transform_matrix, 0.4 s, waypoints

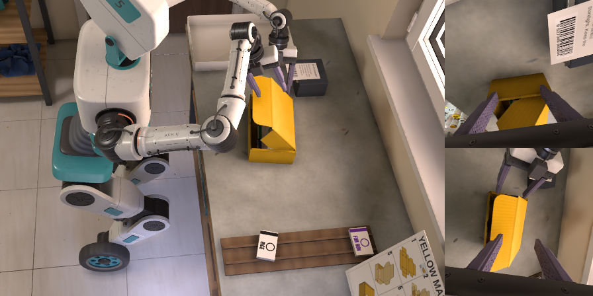R 517 -25 246, 43 -4 -90, 90 -7 43, 72. L 558 99 80, -4 -48 -88, 100 -7 0, 96. Base. Camera 203 -1147 1613, 9 55 -83, 100 -5 7
right matrix: 0.078 0.901 0.427 0.517 0.997 -0.070 -0.035 -0.025 -0.002 0.429 -0.903 0.246; gripper: 0.072
left matrix: 0.065 0.997 -0.036 0.558 0.876 -0.075 -0.477 0.099 -0.478 -0.001 -0.878 0.080; gripper: 0.096
base: 0.000 0.000 0.000

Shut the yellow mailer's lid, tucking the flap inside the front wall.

right matrix: 0.086 0.897 0.433 0.519 0.996 -0.078 -0.037 -0.028 0.001 0.434 -0.901 0.224
left matrix: 0.062 0.997 -0.035 0.558 0.889 -0.072 -0.453 0.100 -0.454 -0.003 -0.891 0.064
